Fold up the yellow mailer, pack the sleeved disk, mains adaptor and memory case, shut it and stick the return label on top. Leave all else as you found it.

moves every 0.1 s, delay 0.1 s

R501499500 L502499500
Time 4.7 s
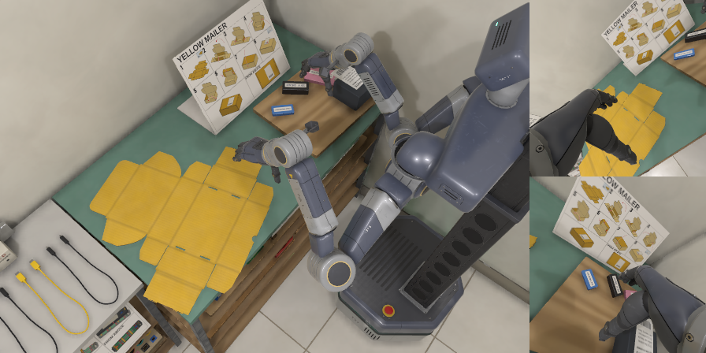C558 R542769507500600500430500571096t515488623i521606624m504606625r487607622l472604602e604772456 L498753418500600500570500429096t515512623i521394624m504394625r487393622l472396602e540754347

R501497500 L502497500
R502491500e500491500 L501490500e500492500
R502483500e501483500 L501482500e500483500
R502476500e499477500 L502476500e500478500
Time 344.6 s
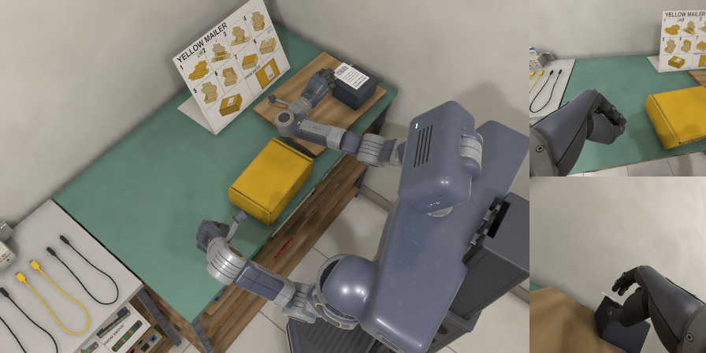C558 R554790531559546566530411534030t515524625i524569626m506569625r490540566l479539560e585782450 L474779383534582546586493450000t514461623i522452625m504451624r488449622l473447609e525796338

R512501514
R511500511 Li500498500
R510499510
R510499509
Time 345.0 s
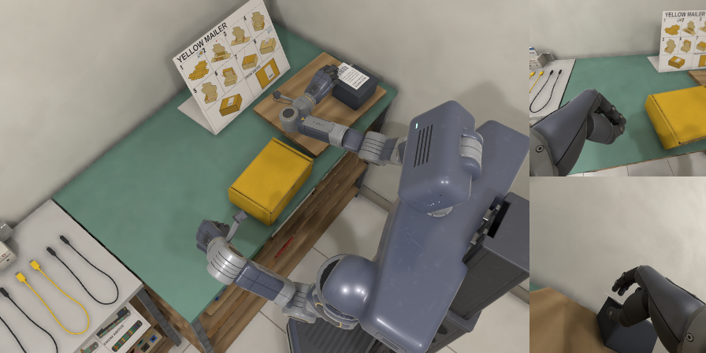C558 R559791536560546566530411534030t515524625i524569626m506569625r490540566l479539560e587782451 L474779383534582546586493450000t514461623i522452625m504451624r488449622l473447609e525796338

R506499505
hold
hold
hold
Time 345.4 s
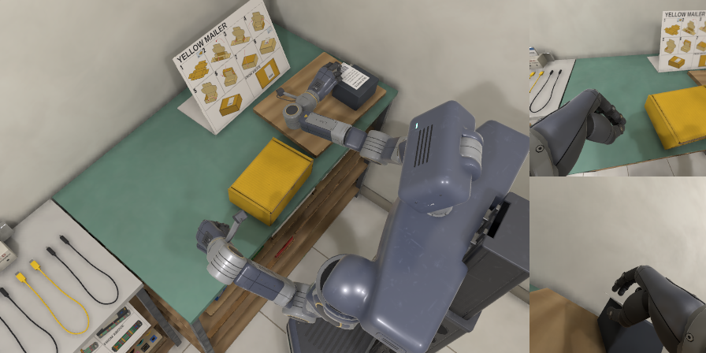C558 R561791539559546566530411534030t515524625i524569626m506569625r490540566l479539560e588782452 L474779383534582546586493450000t514461623i522452625m504451624r488449622l473447609e525796338

Rt500507500i500493500m500495500
R501499499
Rt500506500i500493500m500495500
Rt500505500i500493500m500495500
Rt500505500i500493500m500495500
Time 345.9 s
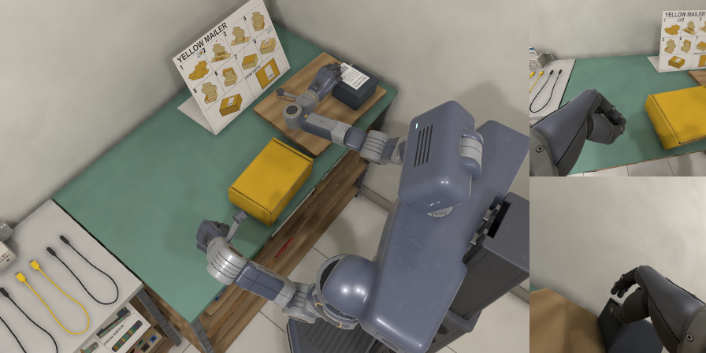C558 R561791539559546566530411534017t515531625i524562626m506564625r490540566l479539560e588782452 L474779383534582546586493450000t514461623i522452625m504451624r488449622l473447609e525796338

Rt500505500i500493499m500495500
Rt500505500i500493499m500495500
Rt500505500i500494500m500495500
Rt500505500i500499500m500495500
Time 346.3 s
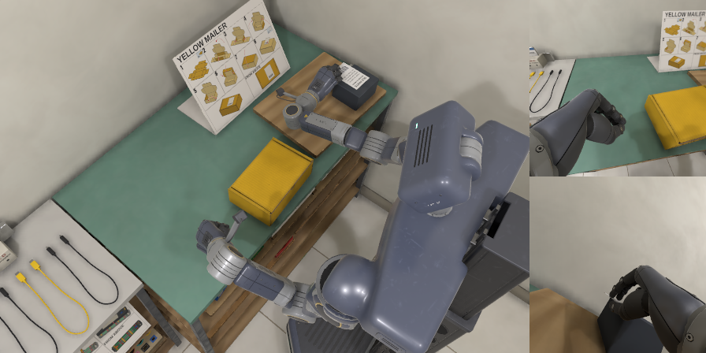C558 R561791539559546566530411534004t515537625i524554626m506557625r490540566l479539560e588782452 L474779383534582546586493450000t514461623i522452625m504451624r488449622l473447609e525796338

Rt500506500i500500499m500495500
Rt500504498i499495498m500499499
Rt500508497i499494498m500498498r500500498l500500499
Rt501513495i498492497m500497497r500500497l501500497
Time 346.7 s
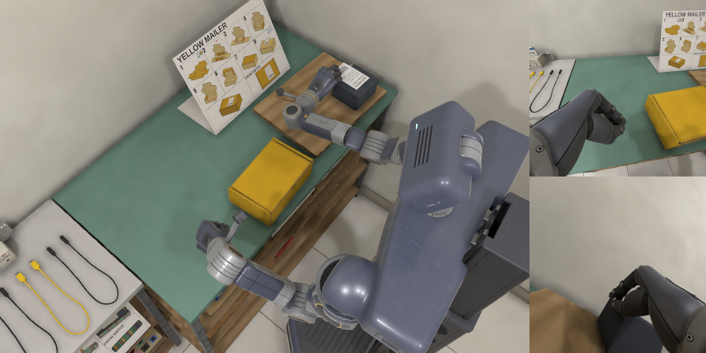C558 R561791539559545566530411534000t515538625i524552626m506554625r490540566l479539560e588782452 L474779383534582547586493450000t514461623i522452625m504451624r488449622l473447609e525796338

Rt501514495m500496498r500500497
Rm499497499r500500497l501501497
Rr500500497
Rr500500497l500500498
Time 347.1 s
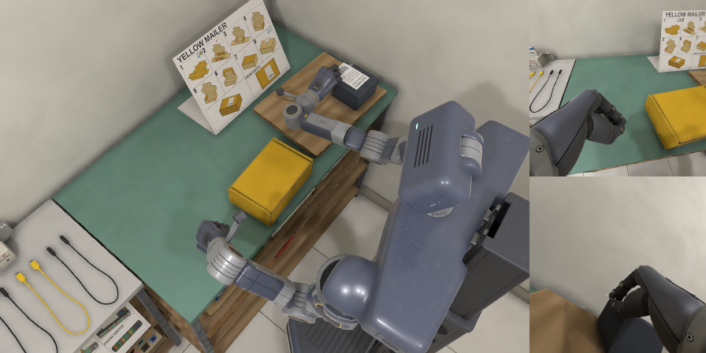C558 R561791539559545566530411533000t515539625i524551626m506552624r490540562l479540556e588781452 L474779383534582547586493450000t514461623i522452625m504451624r488449622l473447609e525796338

Rm500498499r500500497l500500498 Li500498500
hold
Rr500501497l500501498
hold
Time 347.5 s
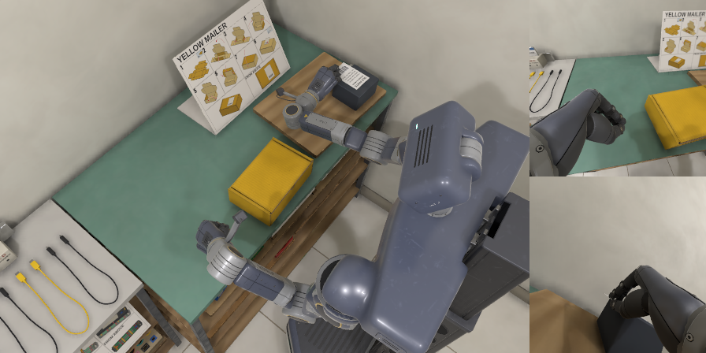C558 R561791539559545566530411533000t515539625i524551626m506552624r490540559l479540554e588781452 L474779383534582547586493450000t514461623i521452625m504451624r488449622l473447609e525796338

hold
Rr500501498l500501498
hold
Lt500497499i501498500
Rr499502499
Li500497500
hold
Lt501497499
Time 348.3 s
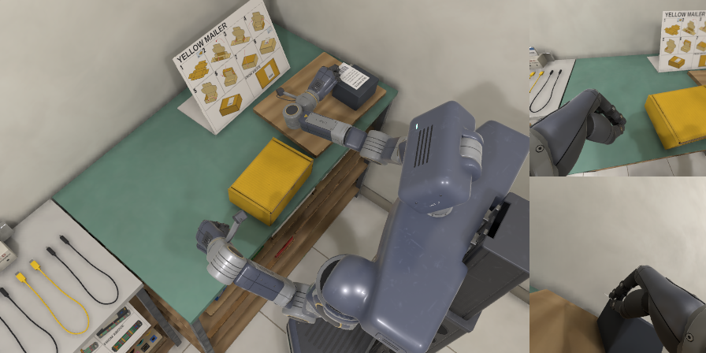C558 R561791539559545566530411533000t515539625i524551626m506552624r490543556l478542551e588781452 L474779383534582547586493450000t513461623i521452625m504451624r488449622l473447609e525796338

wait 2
R500494500
R498487501
R497482502
R496480502i499496499
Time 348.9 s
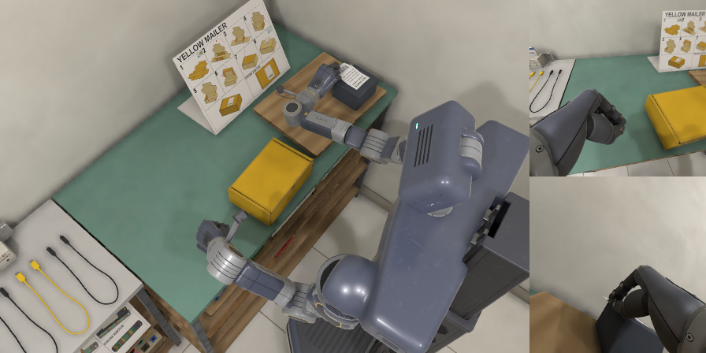C558 R561787540560546566531411534000t514540624i523548625m506553624r490543556l478542551e588781453 L474779383534582546586493450000t514461623i521452625m504451624r488449622l473447609e525796338

R498479501
R499477500
R500474500
R500473500
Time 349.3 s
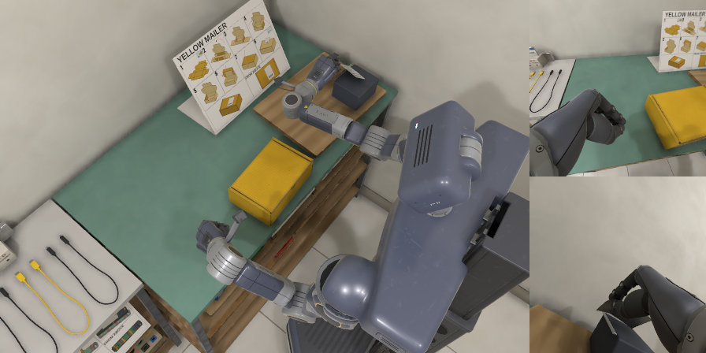C558 R560778540559546566531411534000t514540624i523549625m506554625r490543556l478542551e588779455 L474779383534582546586493450000t514461623i521452625m504451624r488449622l473447609e525796338

R500483499t503512496m500495498
R501494499
hold
hold
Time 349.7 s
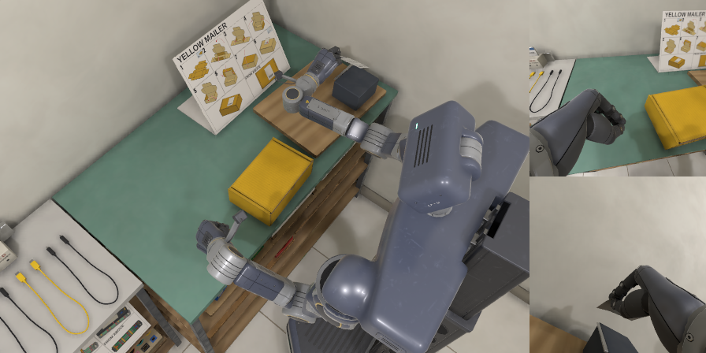C558 R560772541559546566531411534000t514540624i523549625m506553625r490543556l478542551e588778456 L474779383534582546586493450000t514461623i521451625m504451624r488449622l473447609e525796338

R496497488495491502500e515509495
R492495476488481504500
R492493471486477505500 Li501498500
R492492471486477505500
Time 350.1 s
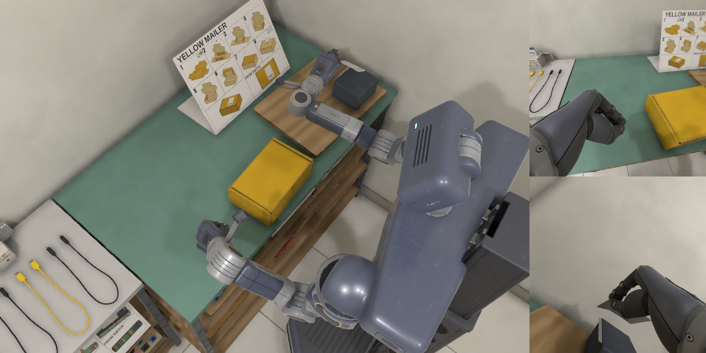C558 R557772535545556570526417549000t514540624i523549625m507553625r490543556l478542551e595782453 L474779383534582546586493450000t514461623i521451625m504451624r488449622l473447609e525796338

R491493471486477505500
R490493472486477505500
R490494473486476504500e514508486
R490494473487476503500e513505489 Li500498500
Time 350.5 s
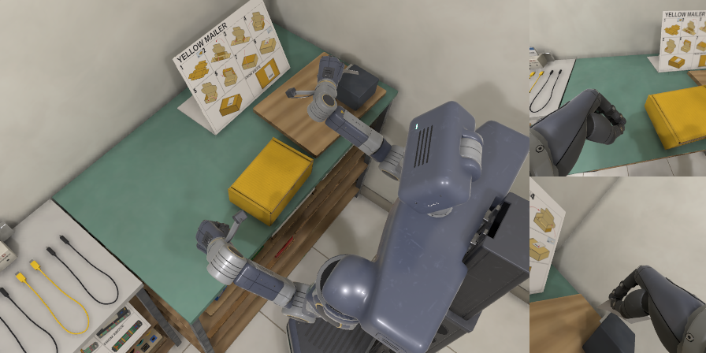C558 R551770522515573566510432573000t514540624i523549625m507553625r490543556l478542551e603790443 L474779383534582546586493450000t514461623i522452625m504451624r488449622l473447609e525796338

R491495472487476502500e511504491
R490496471488476500500e509502494
R490497471489475498500e509501498
R489498470490474496500e509498502
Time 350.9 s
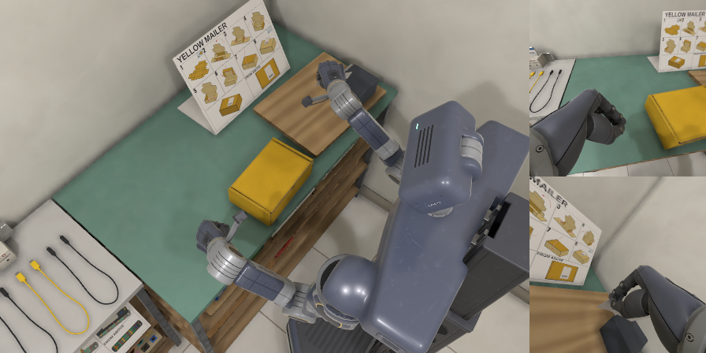C558 R546768510492585553482447583000t514540624i523549625m507553625r490543556l478542551e608792439 L474779383534582547586493450000t514461623i521452625m504451624r488449622l473447609e525796338

R489498470490474495500
R489499470490474495500t504512496i499497499m499495497 L501499500
R489499471491474496500 L504498507499506503500
R489499471491474496500 L508495515497513507500
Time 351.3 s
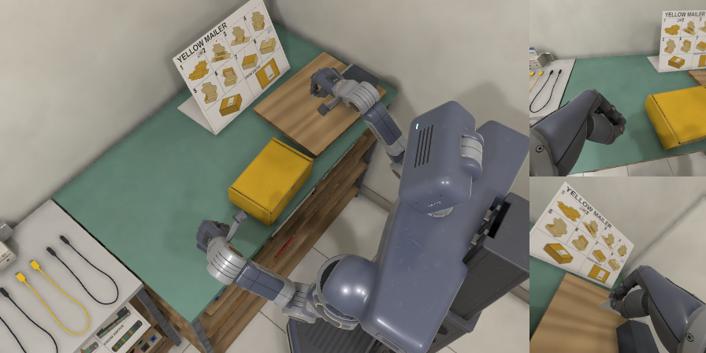C558 R540768496481592535447461575000t515540624i524550626m506553624r490543556l478542551e612790441 L474779383534582546586494449000t514461623i521452625m504451624r488449622l473447609e525796338

R489500471493474497500 L510494519496515509500
R489500471494473500500 L510494519496515509500
R490500471496473502500e507499500 L510494518497516509500
R491500471498474504500 L510494518497516508500
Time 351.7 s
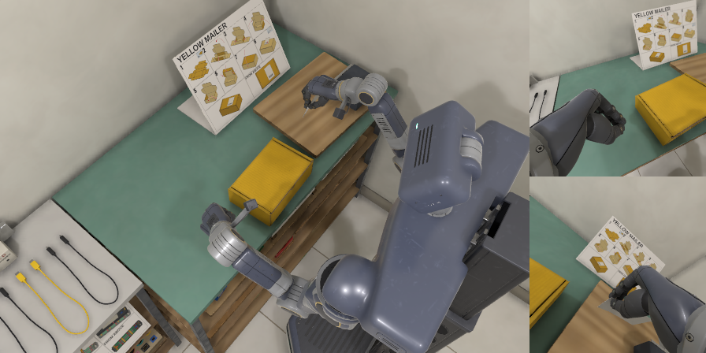C558 R535768483473595517420468551000t515541624i524551626m506553624r490543556l478542551e614788444 L478777391532589533572500431000t514461623i521452625m504451624r488449622l473447609e522795342

R492500471499474507500 L509494519497515508500
R492500471500473509500 L509494519497515509500
R491500472501474510500 L510494518497516509500
R492501472501474510500 L511495518497516509500
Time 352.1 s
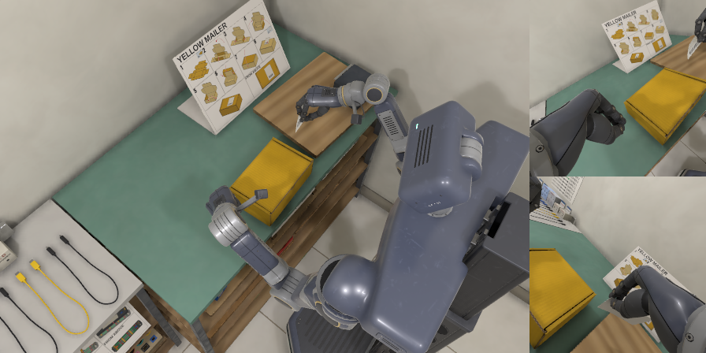C558 R530768470459591504410459516000t515541624i524551626m506553624r490543556l478542551e616791440 L482774400526594522553505415000t514461623i521452625m504451624r488449622l473447609e518792346

R492502473500474510500 L510495519497515508500
R492502474499474511500 L510494519497515508500
R493503475497475511500 L510494518496515509500
R494505476495476512500 L511495518497515509500
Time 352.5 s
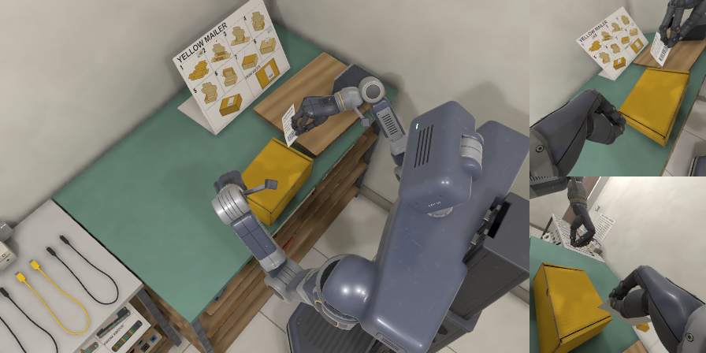C558 R526769458447584485418445482000t515541624i524551626m506553624r490543556l478542551e614793436 L486772408518598511531505405000t514461623i521452625m504451624r488449622l473447609e515789351

R494506478494476513500 L511495518497516508500
R495507479493476513500 L510494518497516508500
R495508479491476512500e493498506 L510494518497515509500
R494508479491477512500e492497509 L510495517497514508500
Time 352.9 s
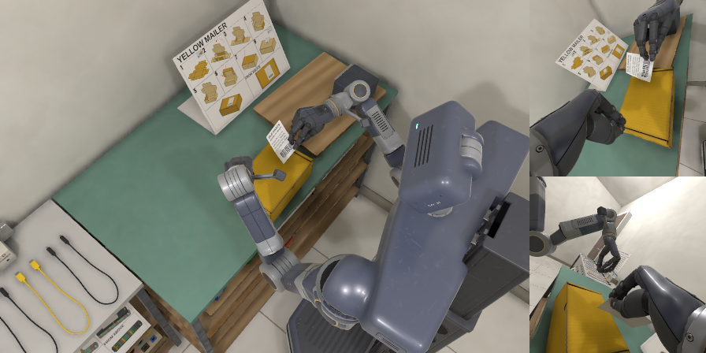C558 R523771448443570457441429462000t515541624i524551626m506553624r490543556l478542551e611794435 L490770416506600503507502400000t514461623i521452625m504451624r488449622l473447609e512784356

R494508480491477513500 L507497510498509505500
R494508481491478512500 L503499503
R496505487494486508500
R499501494498495503500 L500499498
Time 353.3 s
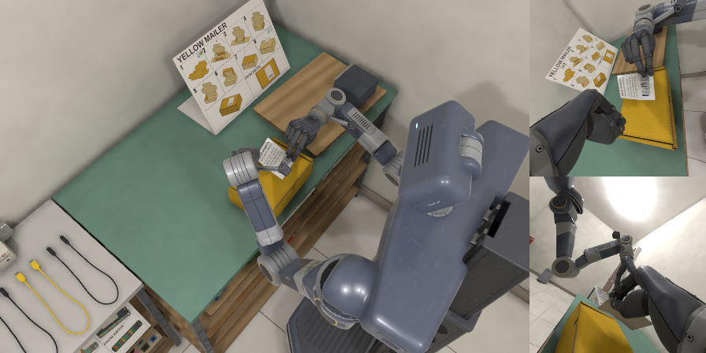C558 R521774439450552431469415458000t515541624i524551626m506553624r490543556l478542551e606792439 L492770420500600500496500400000t514461623i521452625m504451624r488449622l473447609e510781359

hold
hold
hold
hold
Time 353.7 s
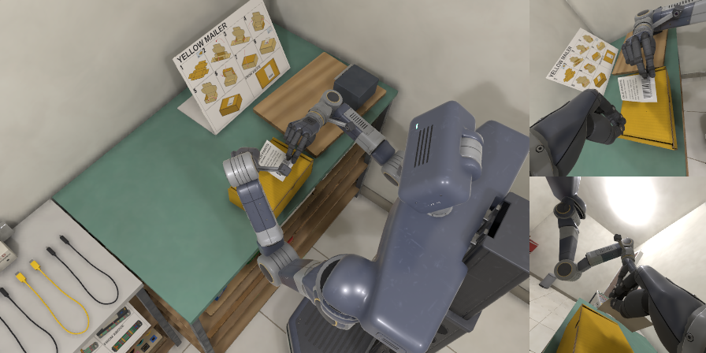C558 R521774438451551429471414458000t515541624i524551626m506553624r490543556l478542551e605792439 L492769420500600500496500400000t514461623i521452625m504451624r488449622l473447609e510781359

R499504499500498500500 L504505504500501500500
R498508500500495500500 L509511509
R498509500500494500500 L511513511
R499510500501494500500 L510513510
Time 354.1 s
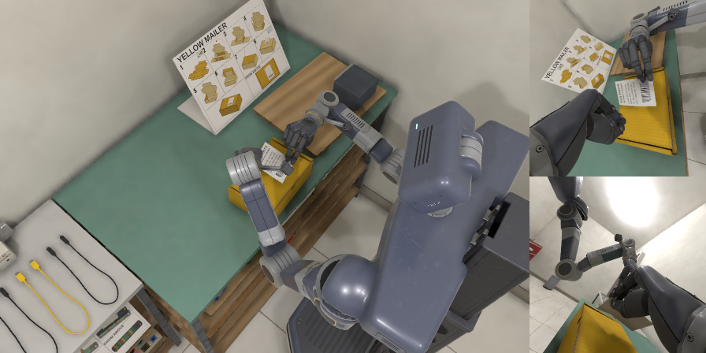C558 R520777438454551427473414457000t515541624i524551626m506553624r490543556l478542551e604791441 L494773423500600500495500400000t514461623i521452625m504451624r488449622l473447609e512783359

R499510500501494500500 L510513510
R498508500500495500500 L509512509
R499504499 L506507505
R500501499i499494498m500496498
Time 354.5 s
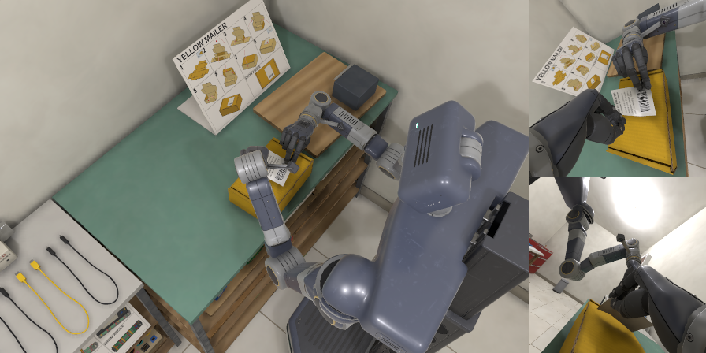C558 R520781439460551424476414455000t515541624i524551626m506553624r490543556l478542551e601789444 L498778427500600499495500400000t514461623i521452625m504451624r488449622l473447609e515785358

hold
hold
hold
hold
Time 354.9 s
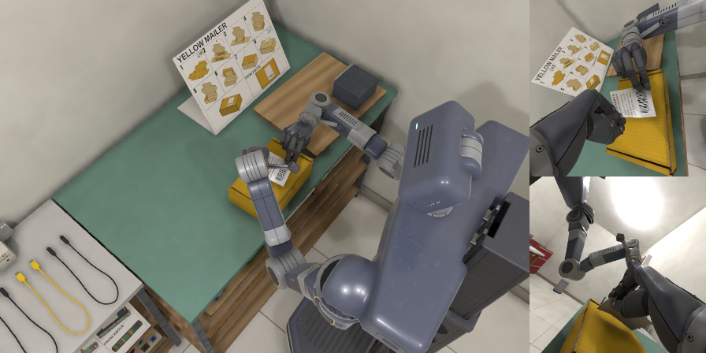C558 R520781439460551424476414455000t515541624i524550626m506553624r490543556l478542551e601789444 L498778427500600500495500400000t514461623i521452625m504451624r488449622l473447609e515785358

hold
L500499498
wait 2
L500499499
hold
R501502499 L502501501
R501505499 L506505505
R501508500 L510509508
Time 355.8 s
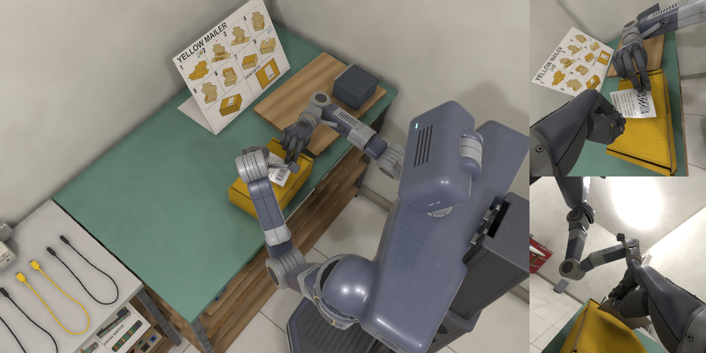C558 R520782439460551424476414455000t515541624i524550626m506553624r490543556l478542551e601789444 L499779428500600500495500400000t514461623i521452625m504451624r488449622l473447609e515785358

R503509502 L510509509
R504509503 L510509509
R503507503 L509509508
R502505502 L508510506
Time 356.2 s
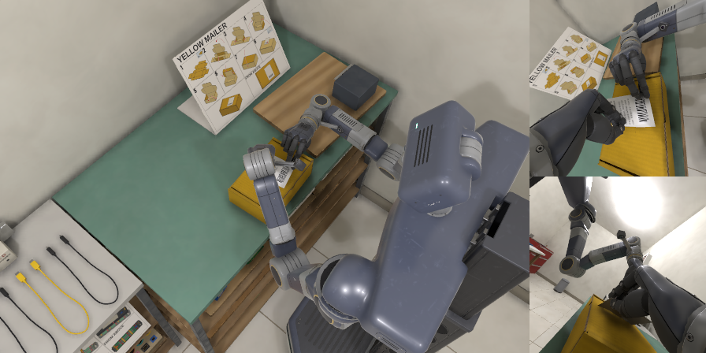C558 R521786440460551424476414455000t515541624i524550626m506553624r490543556l478542551e601789444 L503783432500600500495500400000t514461623i521452625m504451624r488449622l473447609e518786357

R502505501501499500500 L506511504t501496499
R502504500 L504511502
L503511501
L502510500
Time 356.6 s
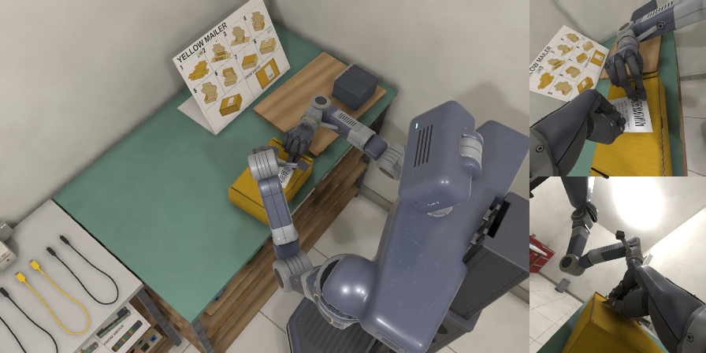C558 R522788441461551424477414454000t515541624i524550626m506553624r490543556l478542551e601789444 L505788435500600500495500400000t514460623i522451625m504451624r488449622l473447609e520788356

R500499499 L501508500i500499500
L500507499
L500506499
L500505499t501497499
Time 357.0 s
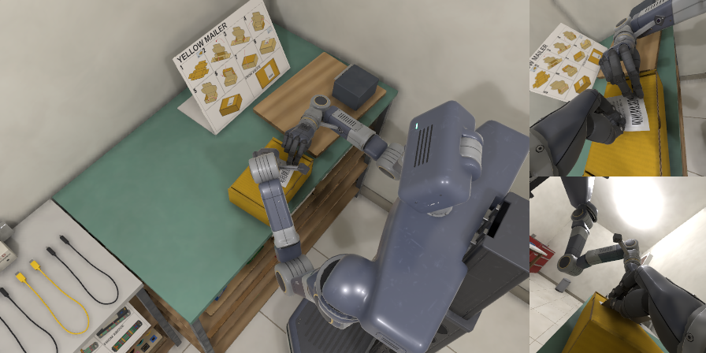C558 R521788441461551424477414454000t515541624i524551626m506553624r490543556l478542551e601789444 L506792435500600500495500400000t514460623i521452625m504451624r488449622l473447609e521789354

hold
Lt503482493i499506497m500504499
Lt505467483i498515492m501508496
L500502498t507459476i498519489m501510495
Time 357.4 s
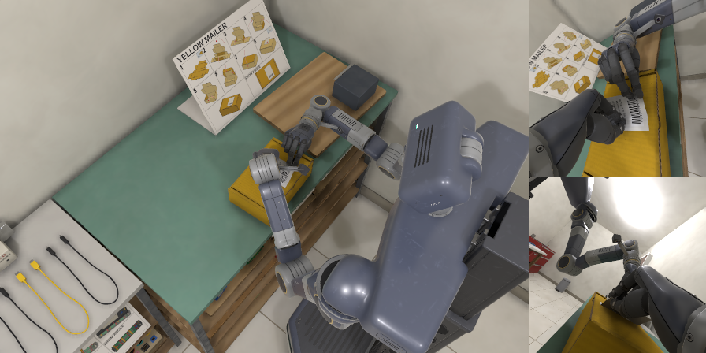C558 R521788441461552424477414454000t515541624i525551626m506552624r490543556l478542551e601789444 L506792435500600500495500400000t513459623i521453625m504452624r488449622l473447609e521790354

Rt501506498i499497499m500499499 Li498520488
Rt499500500i500499500m500501500 Lt507464478i498521488m499510494
Rt500498500i500501500m500502500
Rt500497500i500503500m500503500 Li498523488
